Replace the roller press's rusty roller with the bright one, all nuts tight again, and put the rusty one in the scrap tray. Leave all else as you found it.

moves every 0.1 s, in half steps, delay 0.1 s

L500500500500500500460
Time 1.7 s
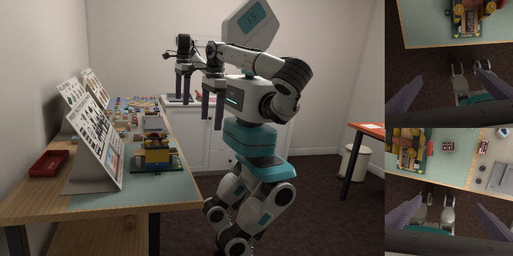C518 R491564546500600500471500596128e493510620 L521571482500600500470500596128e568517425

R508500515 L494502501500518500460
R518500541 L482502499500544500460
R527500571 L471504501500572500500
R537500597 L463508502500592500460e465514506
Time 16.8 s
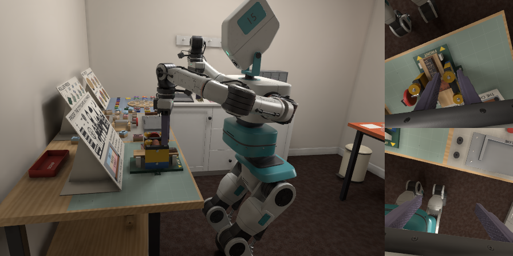C518 R506564583500600500471500596128e506521654 L478592482500600500488500401040e536538436

L500500500500508500500
hold
hold
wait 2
L500500500500450500500e504488499
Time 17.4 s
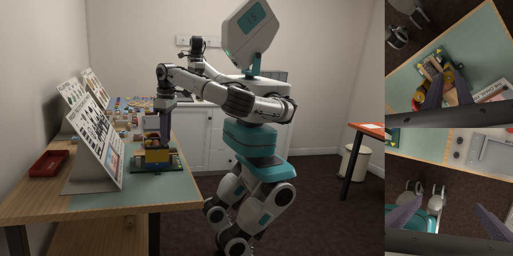C518 R506564583500600500471500596128e506521654 L478592482500600500475500403025e536539436

L500500500500400500500
L500500500500382500500
L500500500500382500500e504484503
L500500500500382500500
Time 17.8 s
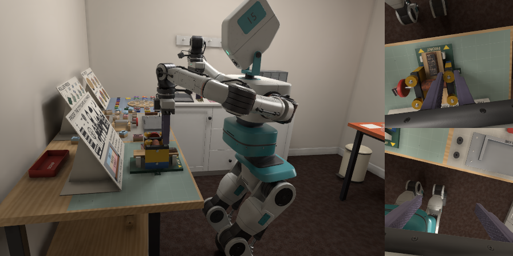C518 R506564583500600500471500596128e506521655 L478592482500600500544500410025e537536436

L500500500500382500500
L500500500500382500500e504484503
L500500500500382500500
L500500500500382500500
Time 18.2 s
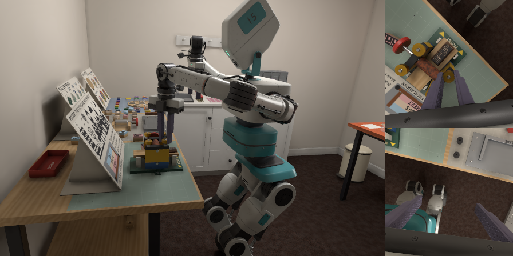C518 R506564583500600500471500596128e506521655 L478592482500600500594500467025e537533436

L500500500500382500500e503482505
L500500500500380500500
L500500500500380500500
L500500500500382500500e503484505
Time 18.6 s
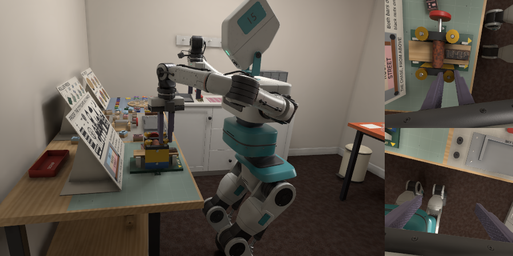C518 R506564583500600500471500596128e506521655 L479592482500600500578500563025e538530437

L500500500500382500500
L500500500500382500500
L500500500500382500500e505480507
L500500500500382500500
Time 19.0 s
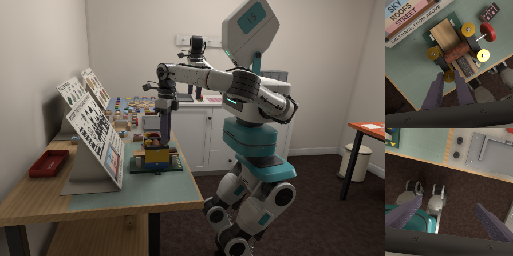C518 R506564583500600500471500596128e506521655 L479592482500600500511500599025e539527438

L500500500500382500500e505480507
L500500500500382500500
L500500500500380500500e505478509
L500500500500380500500
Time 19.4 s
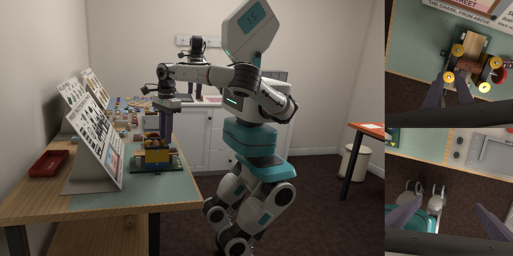C518 R506564583500600500471500596128e506520655 L479592482500600500429500571025e540523439

L500500500500382500500e507478509
L500500500500382500500
L500500500500390500515e508478511
L500500500500432500500
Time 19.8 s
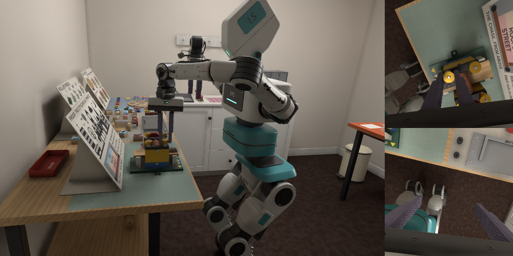C518 R506564583500600500471500596128e506520655 L478592482500600500401500488025e541518442

L500500500500476500500
hold
hold
hold
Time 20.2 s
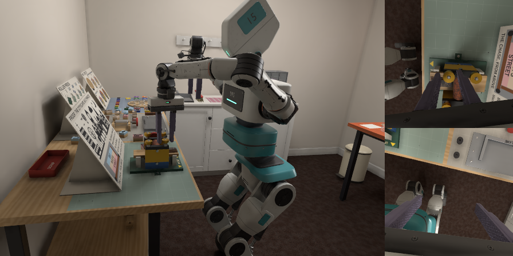C518 R506564583500600500471500596128e506521655 L478592482500600500409500458040e542516443

L500500500500508500500
L500500500500550500500
L500500500500594500500
L500502500500614500500e496520489
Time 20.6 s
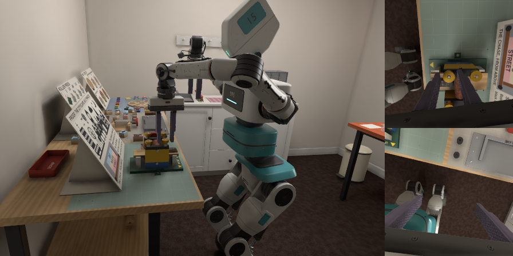C518 R506564583500600500471500596128e506521655 L479592483500600500401500483040e541519441

L500500500500618500500
L500498500500620500500e495518491
L500500498500618500500
L500502500500618500500
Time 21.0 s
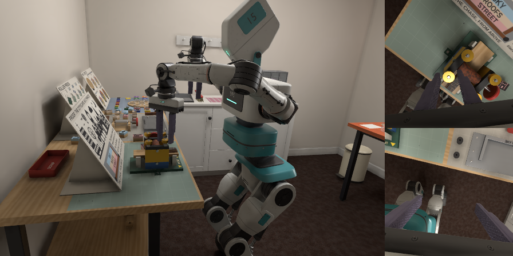C518 R506564583500600500471500596128e506521655 L478591482500600500426500567040e540523439

L500502500500618500500e495518495
L500500500500618500500
L500498500500618500500
L500500500500618500500e494514497
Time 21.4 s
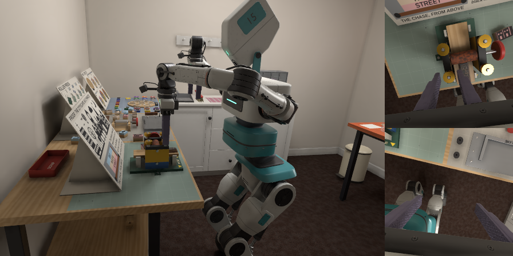C518 R506564583500600500471500596128e506521655 L479592482500600500506500600040e539528438

L500500500500618500500
L500500500500618500500
L500502500500618500500e496512497
L500502500500618500500
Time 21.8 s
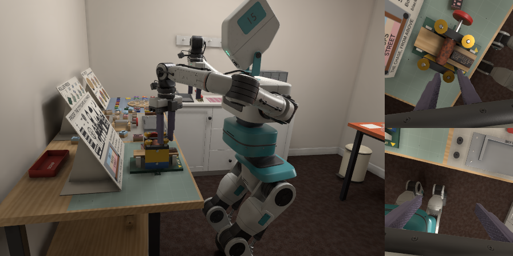C518 R506564583500600500471500596128e506521655 L479592482500600500582499558040e538531437

L500500500500618502500
L500500500500618502500e496512497
L500500500500620500500
L500500500500620500500
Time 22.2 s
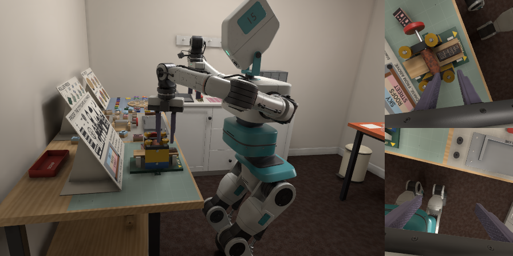C518 R506564583500600500471500596128e506520655 L479592482500600500599500483040e537533436

L500500500500614500460e498510500
L500500500500592500500
L500500502500566500500
L500500500500534500500
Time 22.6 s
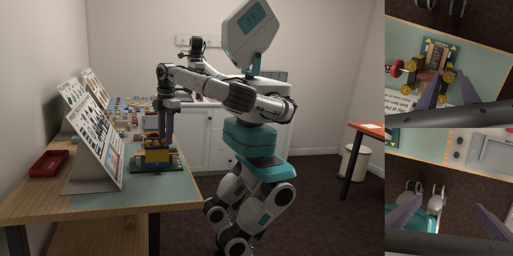C518 R506564583500600500471500596128e506521654 L479592482500600500555500416040e537536436

hold
L500500500500502502500
hold
L500500500500500500500
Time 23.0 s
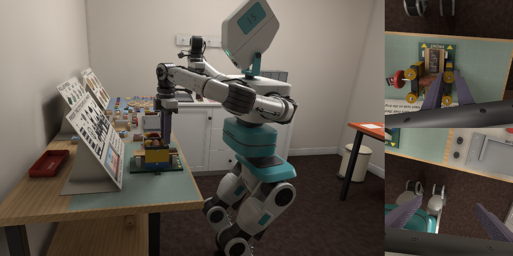C518 R506564583500600500471500596128e506521654 L479592482500600500541500409025e537536436

hold
hold
L500500500500450500500
L500500500500400500500e504486501
L500500500500382500500
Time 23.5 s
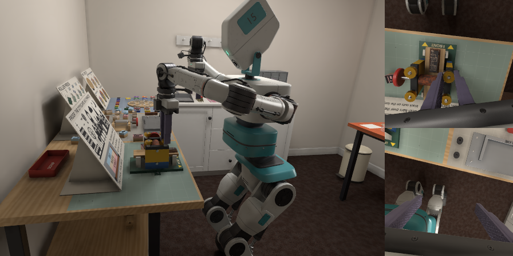C518 R506564583500600500471500596128e506521654 L479592483500600500554500416025e537536436

L500500500500382500500e504484503
L500500500500382500500
L500500500500382500500
L500500500500382500500e504484503
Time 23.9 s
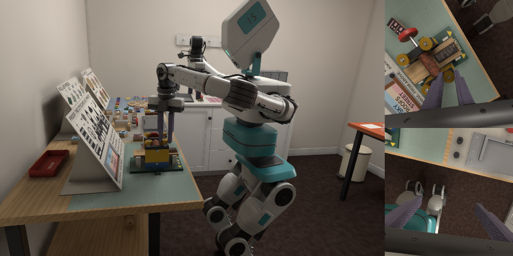C518 R506564583500600500471500596128e506521655 L478592483500600500599500490025e537533436

L500500500500382500500
L500500500500382500500e505480505
L500500500500380500500
L500500500500380500500
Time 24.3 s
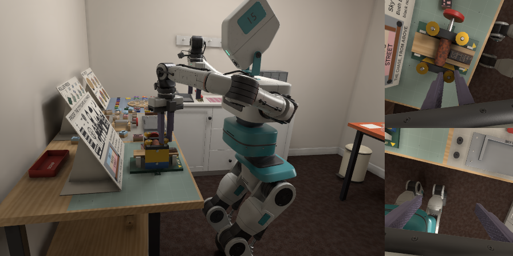C518 R506564583500600500471500596128e506521655 L478592482500600500562500579025e538529438

L500500500500382500500e506484503
L500500500500382500500
L500500500500382500500e507480505
L500500500500382500500
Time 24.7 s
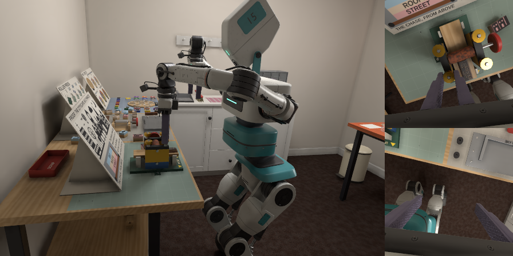C518 R506564583500600500471500596128e506521655 L478592482500600500477500597025e539525439

L500500500500382500500e507478507
L500500500500382500500
L500500500500382500500
L500500500500382500500e507478509
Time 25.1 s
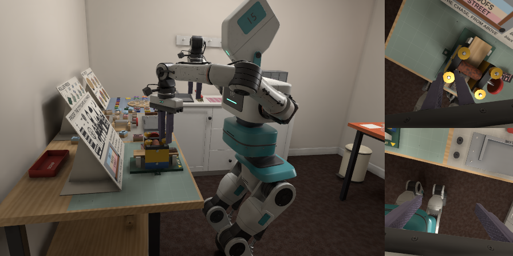C518 R506564583500600500471500596128e506521655 L478592482500600500415500552025e540522440

L500500500500390500515
L500500500500430500500
hold
hold
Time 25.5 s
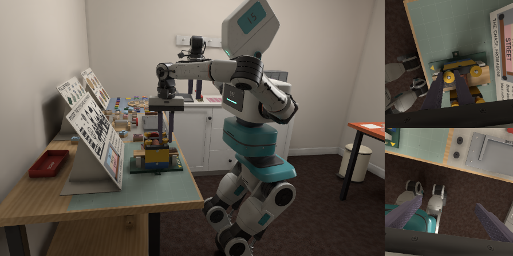C518 R506564583500600500471500596128e506521655 L479591482500600500402500481025e541518442

L500500500500500500500
hold
L500500500500508500500
L500500500500550500500
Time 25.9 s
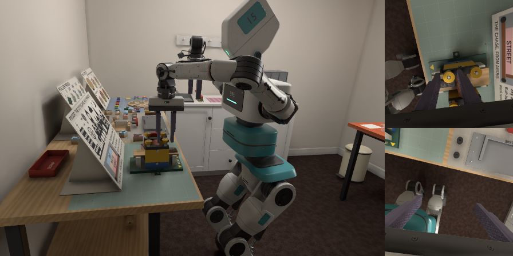C518 R506564583500600500471500596128e506521655 L478592482500600500402500479040e541518442

L500500500500596500500e497514493
L500500500500614500500
L500498500500618500500
L500500500500618500500e495518491
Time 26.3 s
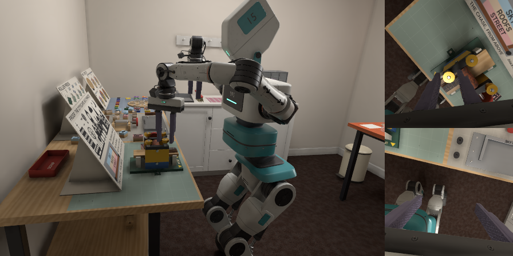C518 R506564583500600500471500596128e506521655 L479591483500600500412500548040e540522439

L500502500500618500500
L500500500500618500500
L500500500500618500500e495518495
L500500498500618500500
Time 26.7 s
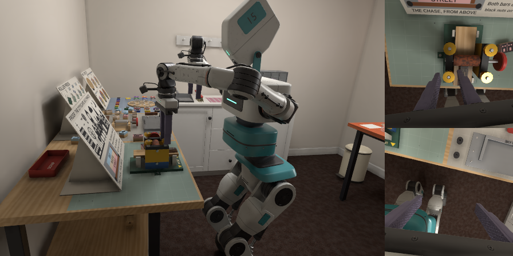C518 R506564583500600500471500596128e506521655 L478591482500600500483500598040e539526438

L500500500500618500500e496514497
L500500500500618500500
L500500500498618500500
L500500500500618500500e496512497
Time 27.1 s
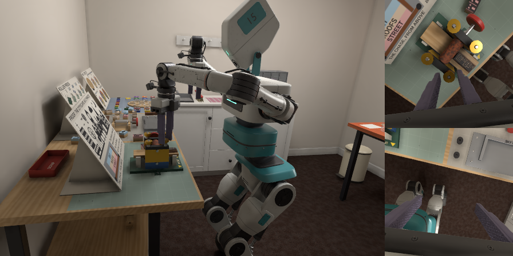C518 R506564583500600500471500596128e506521654 L478591482500600500557500582040e538529437

L500502500500618500500
L500500500500618500500
L500500500500620500500e496512497
L500500500500618500500
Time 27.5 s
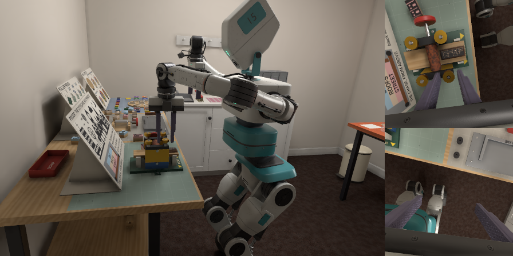C518 R506564583500600500471500596128e506521654 L479591482501600500600500506040e537533437

L500500500500618500500
L500502500500618500500e498508500
L500500500500618500500
L500498502500618500500
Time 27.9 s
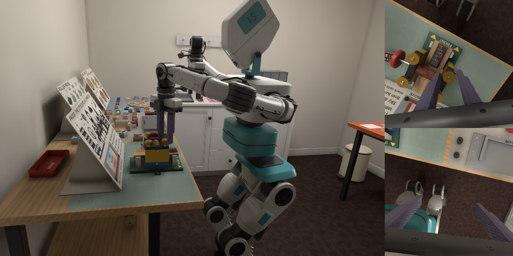C518 R506564583500600500471500596128e506521655 L478592482501600500567499426040e537535436

L500500500502618500500e498512498
L500502500502618500500
L500500500500612500460
L500500500500574500500
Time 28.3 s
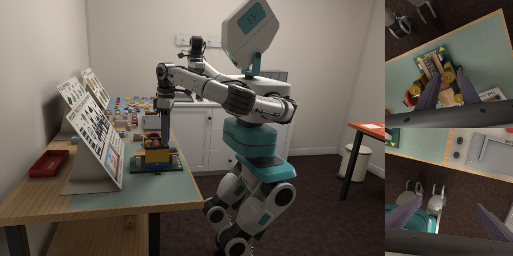C518 R506564583500600500471500596128e506521654 L479592482500600500473500404040e536539436

L500500500500530500500
L500500500500508500500
hold
hold
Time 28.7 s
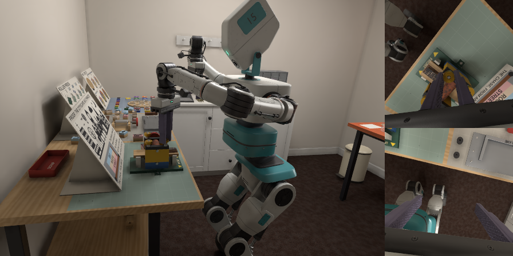C518 R506564583500600500471500596128e506521654 L479591482500600500451500413025e535539436

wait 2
L500500500500450500500e504488499
L500500500500400500500
L500500500500384500500
L500500500500382500500e504486501
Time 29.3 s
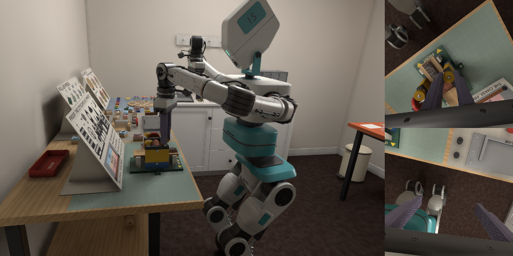C518 R506564583500600500471500596128e506520655 L479591482500600500497500400025e536538436

L500500500500382500500
L500500500500382500500
L500500500500382500500e504486503
L500500500500382500500
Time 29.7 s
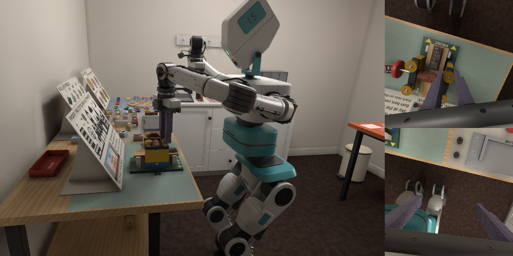C518 R506564583500600500471500596128e506521655 L478591482500600500576500435025e537535436

L500500500500382500500
L500500500500382500500e504484503
L500500500500382500500
L500500500500382500500e503482505
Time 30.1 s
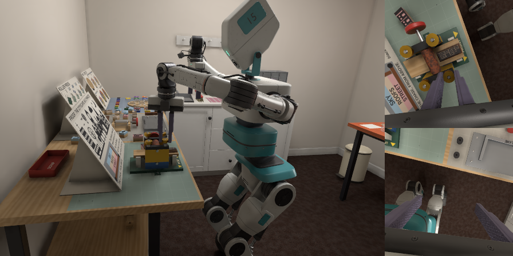C518 R506564583500600500471500596128e506521655 L478591482500600500600500508025e538532437

L500500500500382500500
L500498500500382500500
L500498500500382500500e503484505
L500498500500382500500
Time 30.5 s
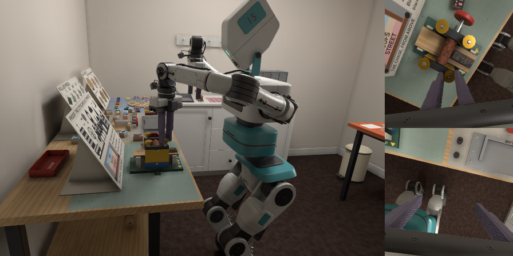C518 R506564583500600500471500596128e506521655 L478591482500600500547500588025e539528437

L500496500500382500500e505478507
L500496500500382500500
L500496500500382500500e507478507
L500496500500382500500
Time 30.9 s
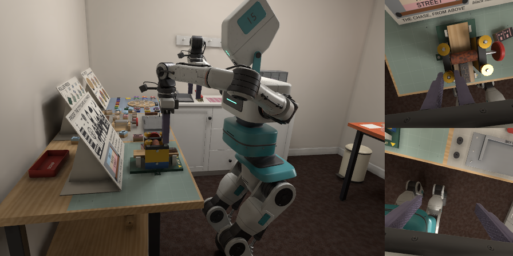C518 R506564583500600500471500596128e506521655 L478591482500600500460500592025e540524439

L500496500500382500500e507478507
L500496500500382500500
L500496500500382500500e507476509
L500496500500382500500
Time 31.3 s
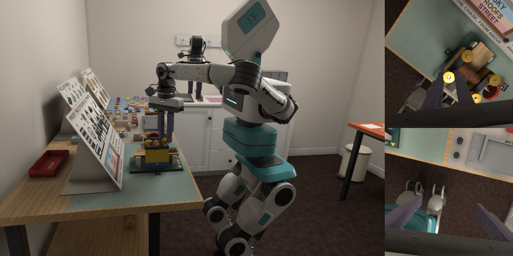C518 R506564583500600500471500596128e506520655 L478591482500600500404500526025e541519441

L500496500500382500500
L500498500500390500500e508476513
L500500500500432500500
L500500500500476500500
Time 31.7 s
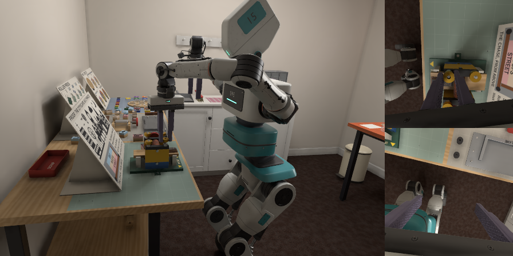C518 R506564583500600500471500596128e506521655 L478591482500600500412500453025e542516443

hold
hold
L502480500
L502462498500508500500
